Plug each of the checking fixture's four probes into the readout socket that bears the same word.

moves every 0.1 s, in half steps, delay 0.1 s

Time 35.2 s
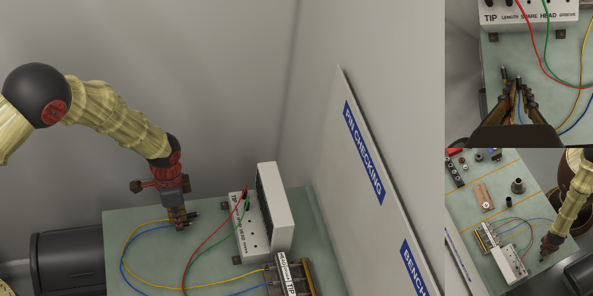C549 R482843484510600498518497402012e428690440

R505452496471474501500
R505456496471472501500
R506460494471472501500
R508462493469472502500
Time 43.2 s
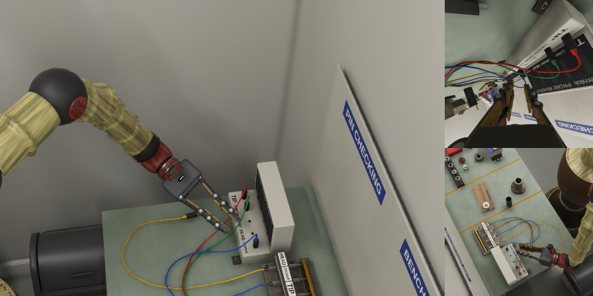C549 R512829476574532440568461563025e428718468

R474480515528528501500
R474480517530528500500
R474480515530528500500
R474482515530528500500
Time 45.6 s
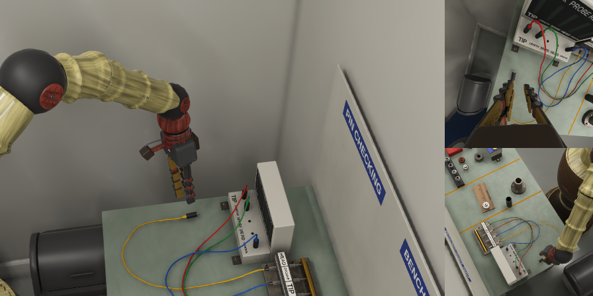C549 R488827495510599487545483412025e426688445

R496528495530526500500
R497530497523522500500
R497536497515514501500
R497530497508506499500
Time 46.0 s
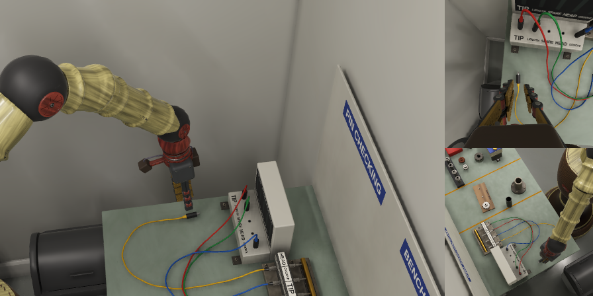C549 R487834494509600501531498405025e427688442

R499514496504502499500
hold
hold
hold
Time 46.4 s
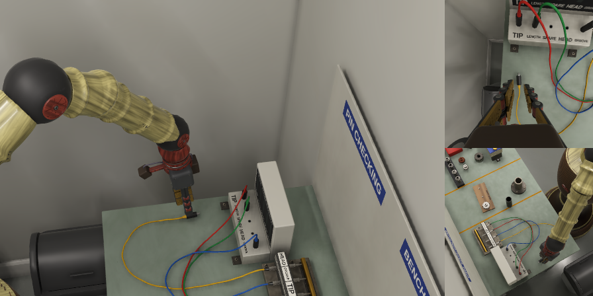C549 R487837494510599503530500404025e428689442

hold
R500508500
R500520500
R497532499
R497538499
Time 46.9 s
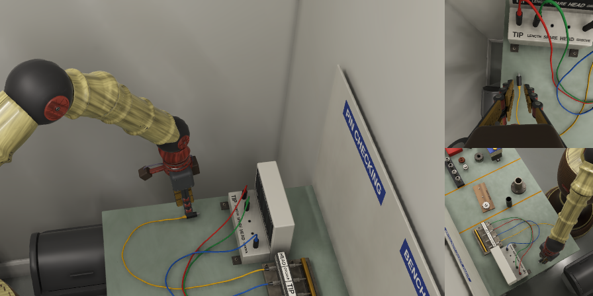C549 R487839494510599503530500404025e429691443

R497534497
R499526496
R499512496500500500500
R499506496
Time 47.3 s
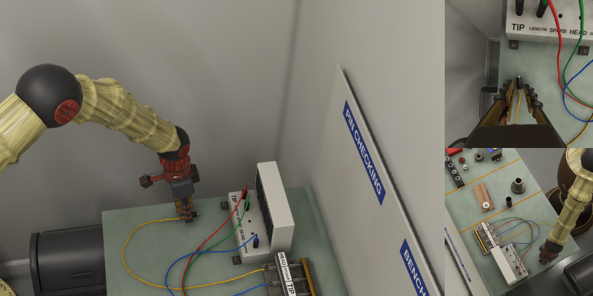C549 R487847494510599503530500404025e432695445

R499500498
hold
hold
R499498498500500500476
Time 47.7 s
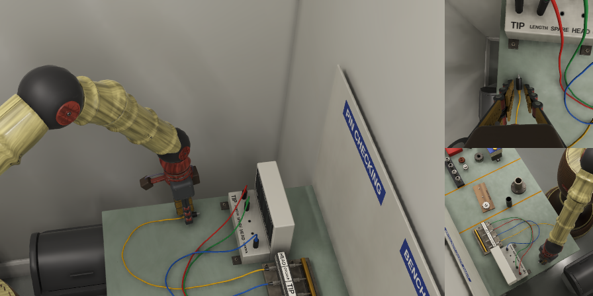C549 R487848494509600503530500405025e432696445

hold
hold
hold
hold
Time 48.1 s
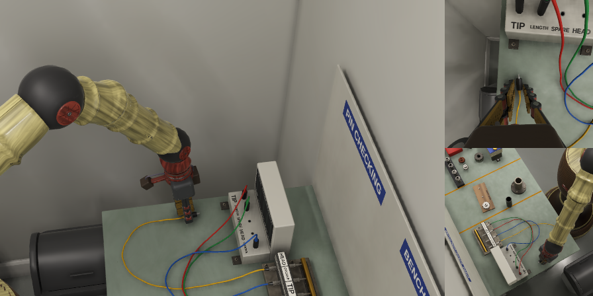C549 R487848494509600503530500405014e432696446

hold
hold
hold
hold
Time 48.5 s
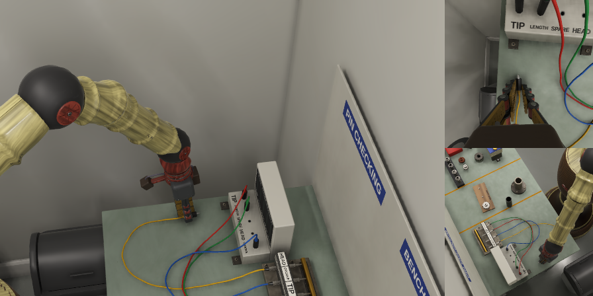C549 R487848494509600503530500405013e432696446

hold
R497476497498498501500
R497456497496494499500
R499444498487486500500
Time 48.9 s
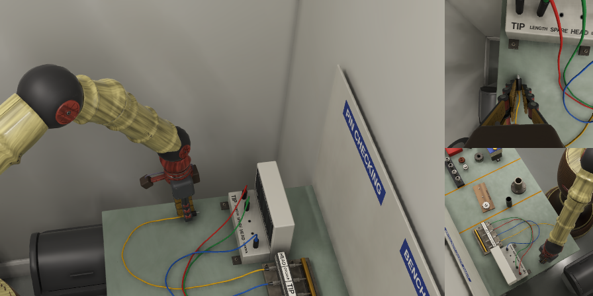C549 R487844494509600501532498405013e431694445

R501448497477480500500
R506452498472476499500
R505456496470474500500
R507458496470472500500
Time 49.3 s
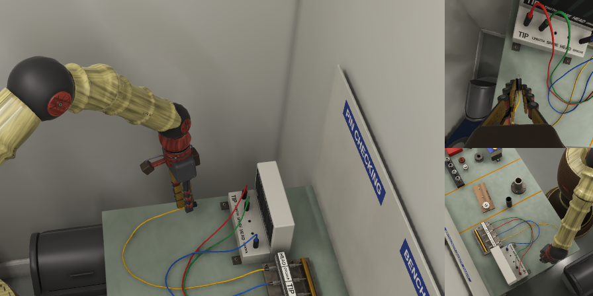C549 R488836494510599488545484412013e429692447

R506460492470474500500
R508462491472474499500
R509466490472474499500
R513468487470474500500
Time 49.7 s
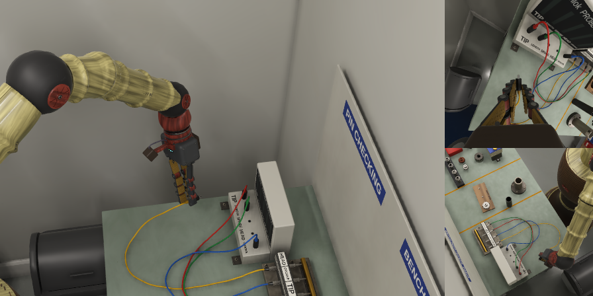C549 R489828493514594470561468428013e427693451

R513470489470474500500
R514472487472474499500
R516474486472474499500
R518476483472474499500
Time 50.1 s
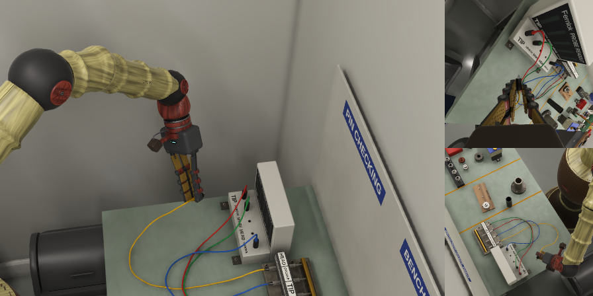C549 R493823491521586454573455449013e426696456

R520478485472474499500
R522480484472474499500
R522482484470474500500
R521484482470472498500
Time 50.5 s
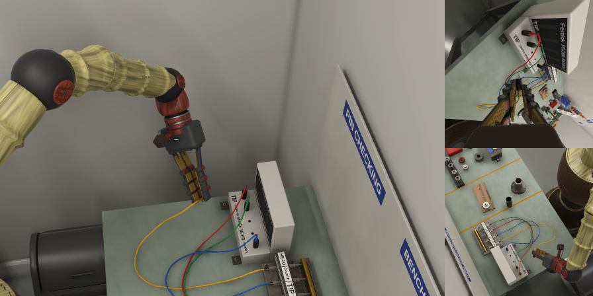C549 R498818488533574441581447478013e426701460

R521488482472472497500
R523488482472474499500
R525488481472474499500
R526492483472474499500
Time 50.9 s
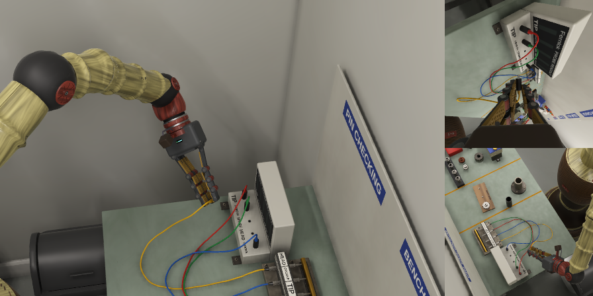C549 R503817485544563435583444502013e425703463

R526494483472474499500
R525494485472474499500
R525496485472472499500
R525498485472472499500
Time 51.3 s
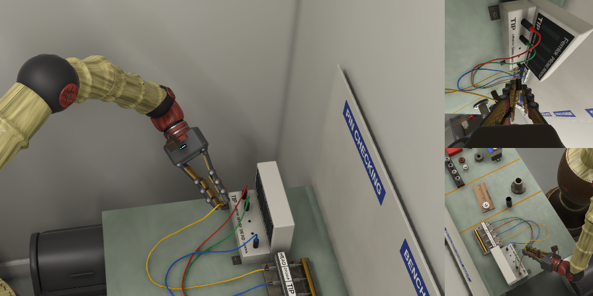C549 R509816482556549434580448529013e426707465

R525500485472474499500
R523502486472474499500
R523502488472474499500
R521504488472474499500
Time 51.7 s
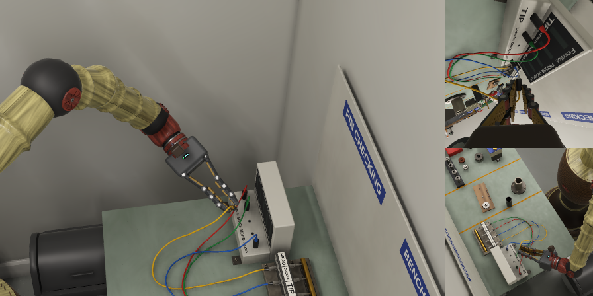C549 R515817479571534438570458557013e426711466

R520506489472474499500
R520508491472472499500
R518508492472472499500
R516512490472474499500
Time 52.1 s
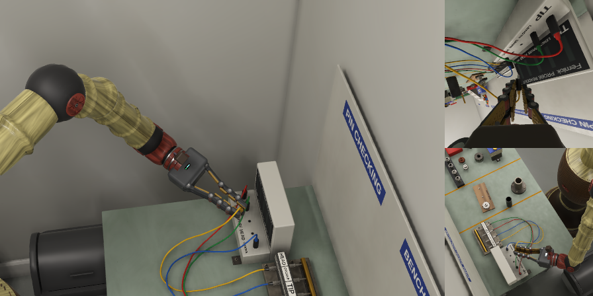C549 R519819478581523446559470575013e428714466

R516512492472474499500
R515514493472474499500
R513516495472472499500
R511522496472474499500
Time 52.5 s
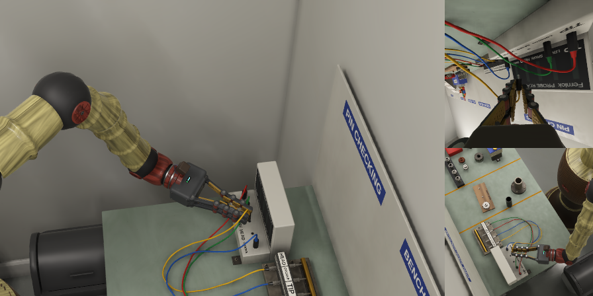C549 R522823477590513459543487589013e430718466

R514530497475476500500
R512538498485486501500
R510540499
R504526499
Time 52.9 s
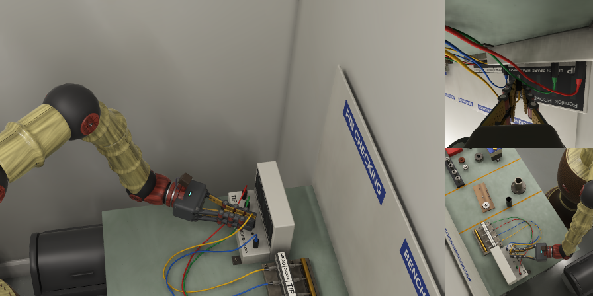C549 R526832477595508470530501595013e434727466

hold
hold
hold
hold
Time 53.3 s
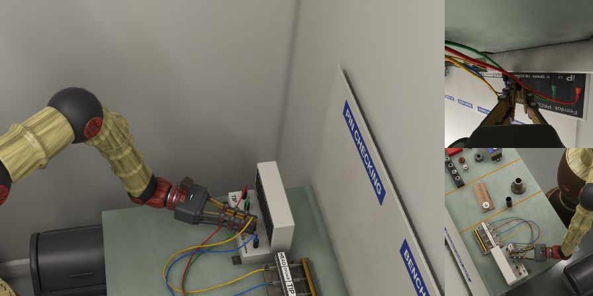C549 R526833477595508470530501595013e434728466

hold
R500502500498500501500
R500504500497500503500
R497506499
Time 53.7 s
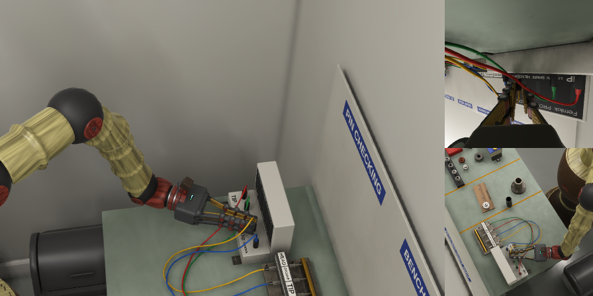C549 R526834477595509470530502595013e434729466

R497506499
R497510497
R499510496
R499512498501498502500
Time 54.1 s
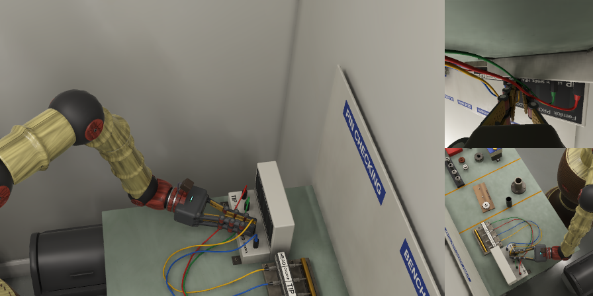C549 R526836477595509469530503595013e435731467

R499518498501498504500
R499524498
R499526498502500506500
R499522498
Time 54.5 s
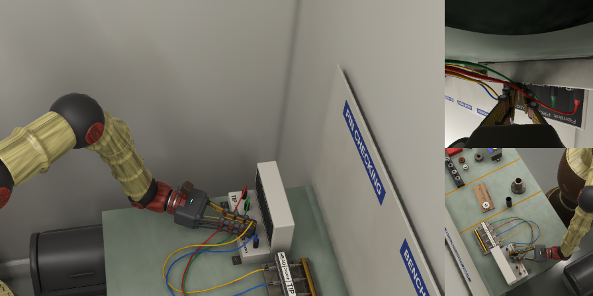C549 R526838477595509469530502595013e435733467

R499520498
R499512498499498504500
R499504498
R499498498501498502500
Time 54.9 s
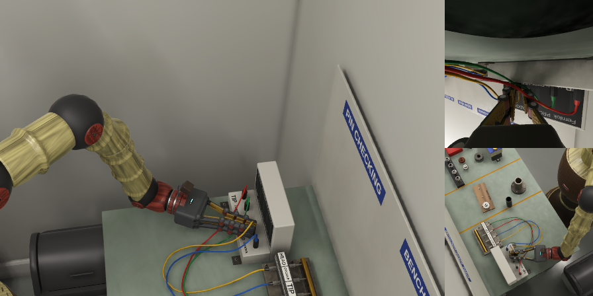C549 R526838477595509469531503595013e435734467

R499496498
hold
R497494499
hold
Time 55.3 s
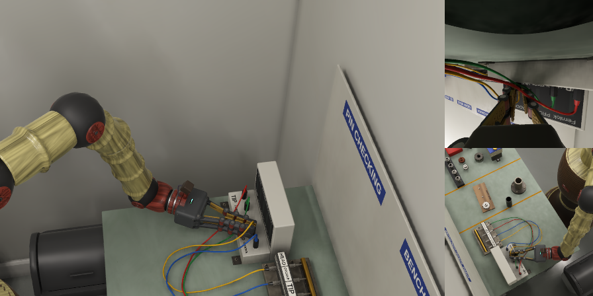C549 R526838477595509470530503595013e435733467

hold
R497496499500500500512
Re510500511
hold
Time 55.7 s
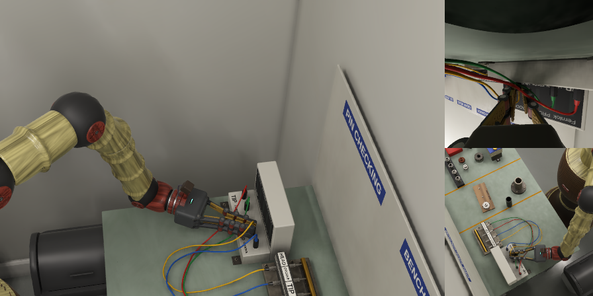C549 R526838477595509470530504595013e435732467

hold
R499496496
hold
R491494499
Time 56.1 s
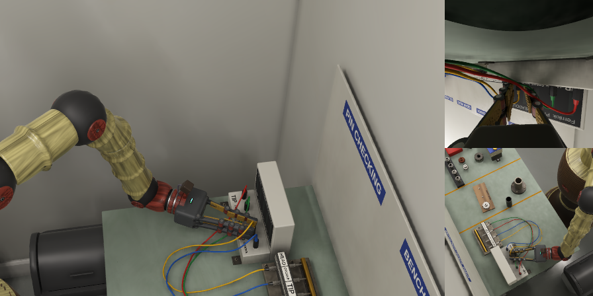C549 R526838477595509470530503595025e435732468

R476492504
R455482511
R438466517
R431446519502500499536
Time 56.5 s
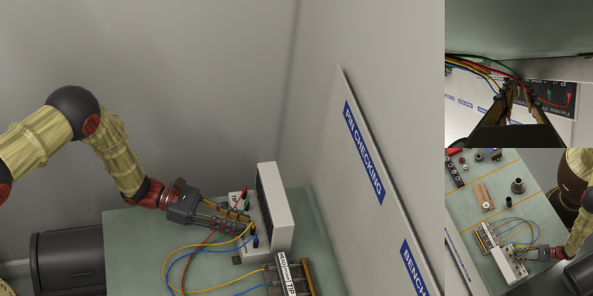C549 R519835479595509470530503595025e432730469

R433432514
R443422511
R453418510
R465426508
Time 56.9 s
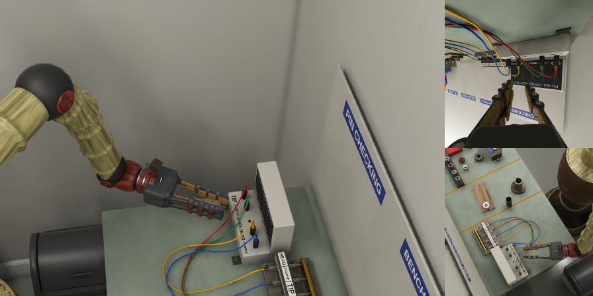C549 R506821483595510471529503596032e421717470

R476442504
R486464503
R496482499
hold
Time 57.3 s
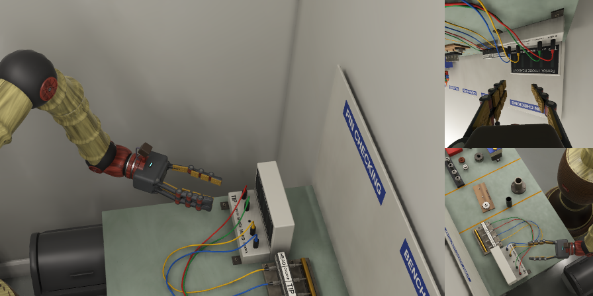C549 R502812485595510470530503595061e416707468

hold
hold
hold
hold
R496494495
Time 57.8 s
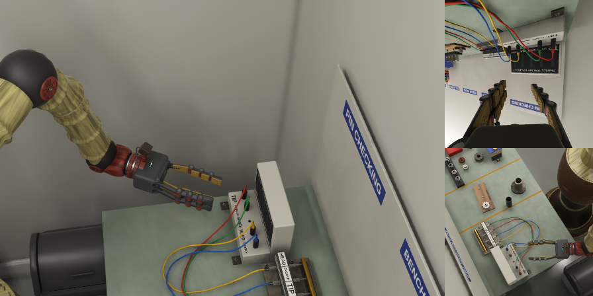C549 R502811485595509470530503595061e415707468

hold
hold
hold
hold
